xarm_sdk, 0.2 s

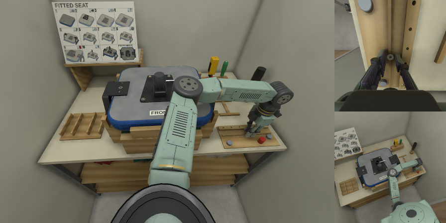R 604 -447 756, 0 0 -100, 100 -1 0, 24. Base. Head -4 47. Camera 236 -6 1329, 68 -5 -73, -7 -100 0
arm.set_servo_cartesian([604.2, -446.8, 756.3, -179.8, -0.2, 89.3])
arm.set_gripper_position(173)
base.move(0.0, 0.0, 0.0)
head.move(-4.0, 47.0)

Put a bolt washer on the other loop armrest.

arm.set_servo_cartesian([604.2, -446.8, 749.3, -180.0, 0.0, 89.4])
base.move(0.1, -0.2, 0.0)
